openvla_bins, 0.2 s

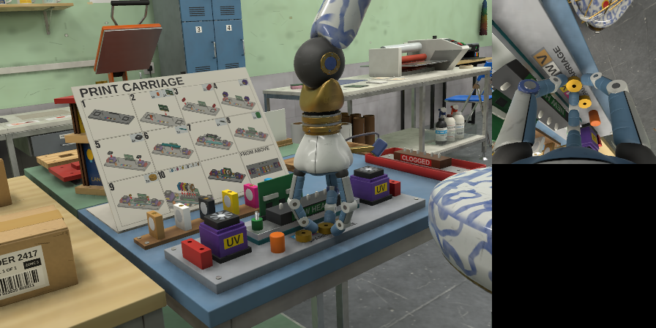R 128 94 763, 8 97 24, -41 25 -88, 26, tips 0 -20 146, 18 11 147, -18 10 147. Base. Camera 304, -8 -97 -24

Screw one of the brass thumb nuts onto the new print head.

128 128 128 128 128 128 13 128 128 128 125 127 128 129 127 128 128 128 128
